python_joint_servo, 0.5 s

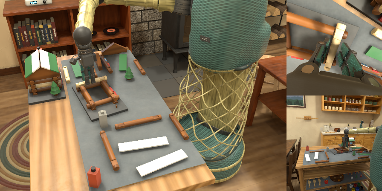R joints 98 60 78 105 93 84 67, 724 -347 80, 0 0 -100, -38 -93 0, 36. Torso joints 601. Base. Camera 1498 678 851, -62 -53 -57, -65 76 -1
arm.servo_j([1.712, 1.050, 1.357, 1.836, 1.616, 1.465, 1.161])
arm.gripper.move(0.036)
torso.move(0.601)
base.move(0.000, 0.000, 0.000)

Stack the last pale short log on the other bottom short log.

arm.servo_j([1.789, 1.118, 1.364, 1.829, 1.597, 1.586, 0.632])
torso.move(0.599)
